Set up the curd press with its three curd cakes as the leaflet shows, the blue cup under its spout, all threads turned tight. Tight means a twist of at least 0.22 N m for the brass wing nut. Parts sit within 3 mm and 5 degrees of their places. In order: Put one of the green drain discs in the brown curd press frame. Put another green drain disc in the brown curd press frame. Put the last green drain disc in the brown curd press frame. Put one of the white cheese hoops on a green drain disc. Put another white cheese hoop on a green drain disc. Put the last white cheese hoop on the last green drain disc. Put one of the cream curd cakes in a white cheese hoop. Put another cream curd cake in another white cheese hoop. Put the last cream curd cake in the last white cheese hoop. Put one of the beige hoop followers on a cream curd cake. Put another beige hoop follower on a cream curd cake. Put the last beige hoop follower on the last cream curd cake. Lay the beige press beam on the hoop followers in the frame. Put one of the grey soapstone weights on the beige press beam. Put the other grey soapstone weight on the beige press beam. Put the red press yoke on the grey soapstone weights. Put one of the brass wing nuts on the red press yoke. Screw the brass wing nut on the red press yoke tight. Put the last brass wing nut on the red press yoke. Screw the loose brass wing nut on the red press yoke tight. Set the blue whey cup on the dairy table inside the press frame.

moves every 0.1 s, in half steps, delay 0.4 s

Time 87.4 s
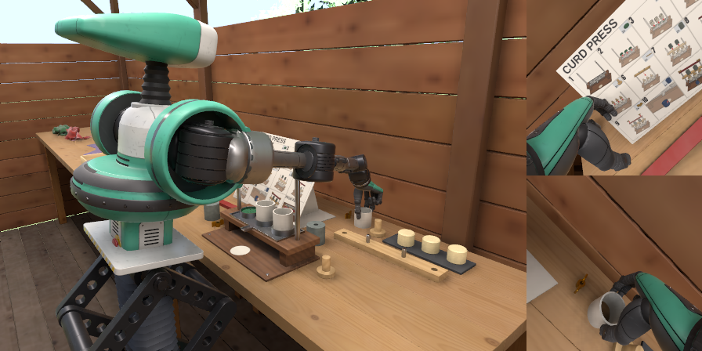C516 R582626559500600501567500575054t515511624i524580626m506579626r490540566l479540559e528557467 L465600629500600500412501453069t515495625i523411625m506411626r490460566l478461559e371543575

R500488500t501518498i499490499m500490498r500500497
R498468498l501501498
R485444491r500500497l500501498
R462428478
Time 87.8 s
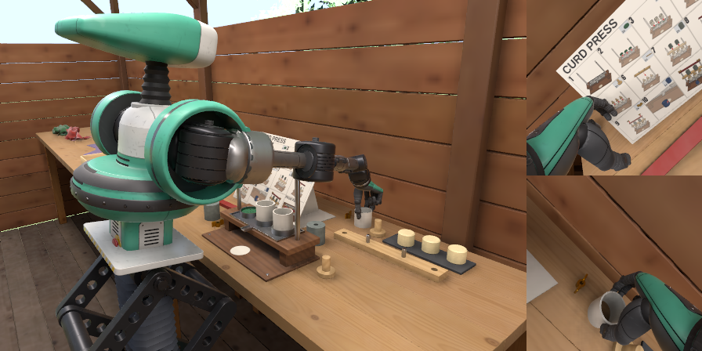C516 R582626559500600501567500575051t515513624i524580625m506579625r490540563l479540557e528557467 L465600629500600500412500453069t515495625i523411625m506411626r490460566l478461559e371543575

R442424466m500491498r500501497l500500498
R425430457
R415438458r500501498l500501498
R409444462
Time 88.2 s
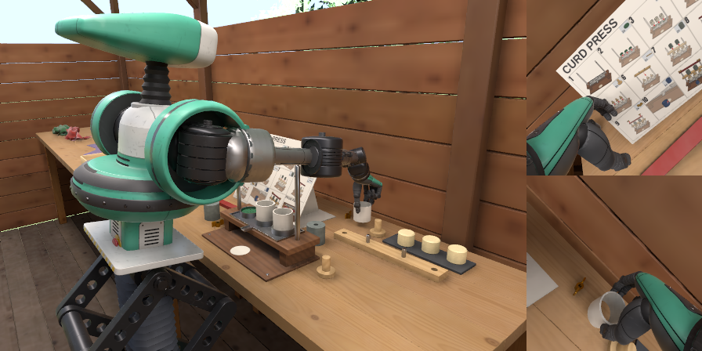C516 R580618558500600501567499575051t515513624i524579625m506578625r490540560l479540554e532553464 L465600629501600500412500453069t515495625i523411625m506411626r490460566l478461559e371543575

R406448470498498504500r499501499l500501498
R402450478498494504500
R399450489498494502500
R396454497t500518497r500501499
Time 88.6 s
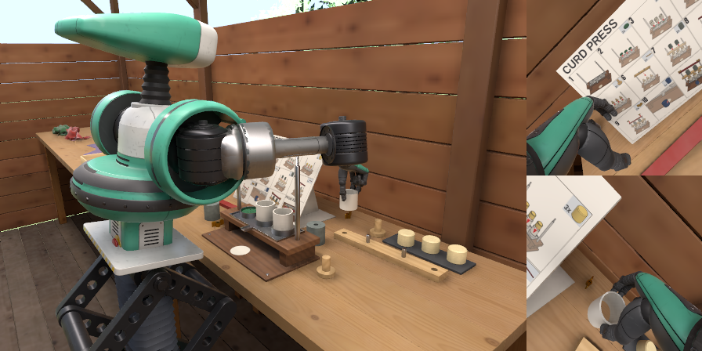C516 R563603550501600502567498575051t515513624i524579625m506578625r491541557l478541552e542540446 L465600629501600500412501453069t515495625i523411625m506411626r490460566l478461559e371543575

R394456503498496500500
R392460505498492500500
R392466505498484502500
R392476503498476502500
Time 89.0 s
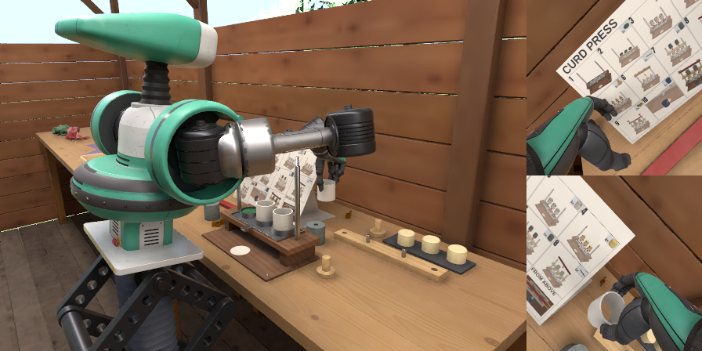C516 R543593547501600502565498576051t515513624i524579625m506578625r490542556l478542551e543534443 L465600629500600500412500453069t515495625i523411625m506411626r490460566l478461559e371543575

R392484499500472500500
R389492493500470500500e489486521
R389504489500474500500
R391516487500482502500
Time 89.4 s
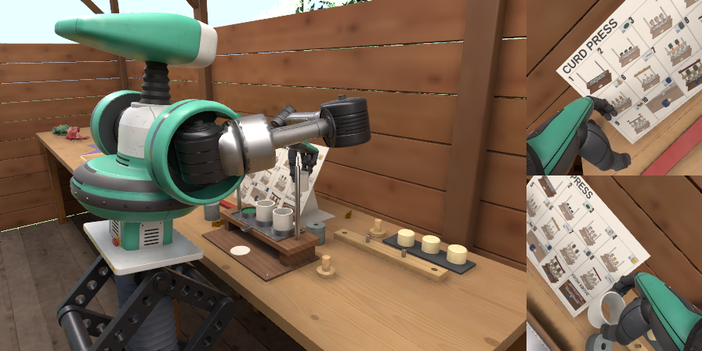C516 R524587548501600501559499581051t514513624i524579625m506578625r490543556l478542551e541531447 L465600629500600500412500453069t515495625i523411625m506411626r490460566l478461559e371543575

R401532487500490502500
R419548487
R443556492
R472552496
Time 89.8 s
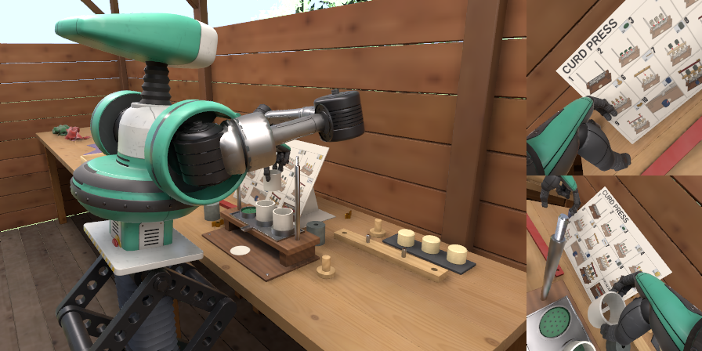C516 R502586547501600502542498591051t514513624i524579625m506578625r490543556l478542551e539529451 L465600629500600500412500453069t515495625i523411625m506411626r490460566l478461559e371543575

R490538497
hold
hold
hold
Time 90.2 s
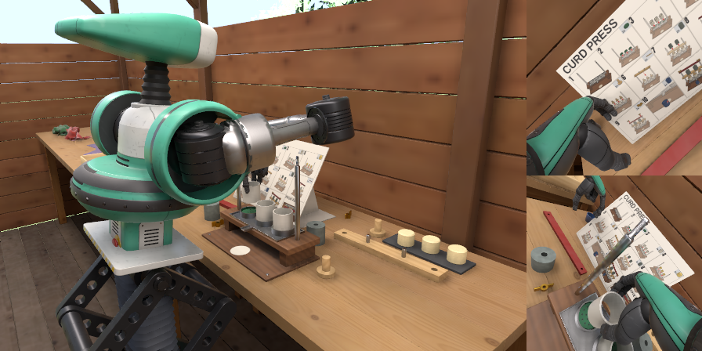C516 R486597545500600502540498592051t514513624i524579625m506578625r490543556l478542551e535533460 L465600629500600500412501452069t515495625i523411625m506411626r490460566l478461559e371543575

Rt502519497i500491499
hold
hold
hold
R502500498
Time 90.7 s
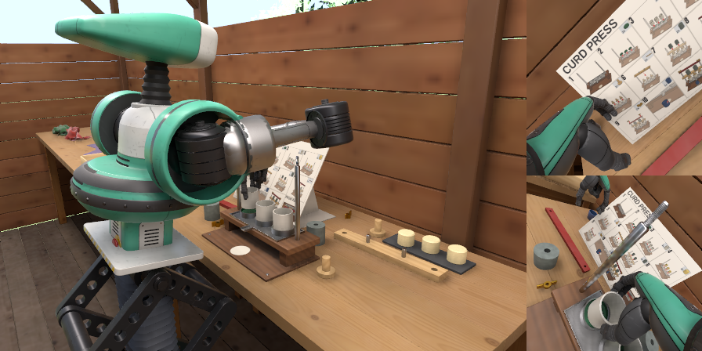C516 R486599545500600502540499592051t514513624i524579625m506578625r490543556l478542551e535534460 L465600629501600500412501452069t515495625i523411625m506411626r490460566l478461559e371543575

hold
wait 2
R498510502
R498518504
R498520502
